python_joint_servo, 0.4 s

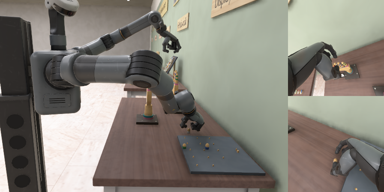R joints 83 64 -104 103 56 -25 97, 643 -108 767, -7 47 -88, 99 -7 -12, 16, tips 17 24 107, 26 69 109, 6 44 75, -13 40 67. L joints 98 65 -61 70 -98 85 -152, 658 196 1123, 0 0 -100, -100 -3 0, 14, tips 17 -25 107, 26 -68 110, 6 -44 75, -13 -40 67. Torso joints 510. Base. Camera 130 -974 1156, 29 93 -23, 96 -29 3
right.servo_j([1.451, 1.116, -1.823, 1.806, 0.975, -0.437, 1.697])
right.gripper.move(0.016)
right.move_thumb(0.017, 0.024, 0.107)
right.move_index(0.026, 0.069, 0.109)
right.move_middle(0.006, 0.044, 0.075)
right.move_ring(-0.013, 0.040, 0.067)
left.servo_j([1.713, 1.135, -1.069, 1.218, -1.714, 1.478, -2.644])
left.gripper.move(0.014)
left.move_thumb(0.017, -0.025, 0.107)
left.move_index(0.026, -0.068, 0.110)
left.move_middle(0.006, -0.044, 0.075)
left.move_ring(-0.013, -0.040, 0.067)
torso.move(0.510)
base.move(0.000, 0.000, 0.000)

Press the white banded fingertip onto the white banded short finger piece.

right.servo_j([1.495, 1.140, -1.823, 1.833, 1.046, -0.458, 1.653])
right.move_thumb(0.017, 0.023, 0.107)
right.move_index(0.026, 0.070, 0.109)
left.move_index(0.026, -0.067, 0.109)
left.move_ring(-0.013, -0.041, 0.066)
